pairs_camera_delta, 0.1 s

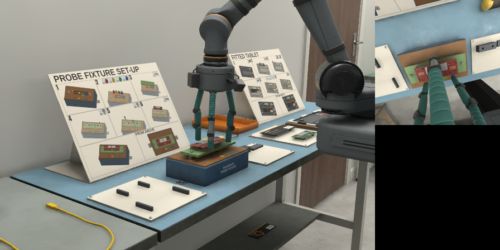R 67 38 1314, -3 97 24, 14 -23 96, 80. Base. Camera 429, 1 -97 -23

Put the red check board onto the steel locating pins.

position x=+0 y=-7 z=-2 rotation rx=-0.1 ry=+0.0 rz=+0.0
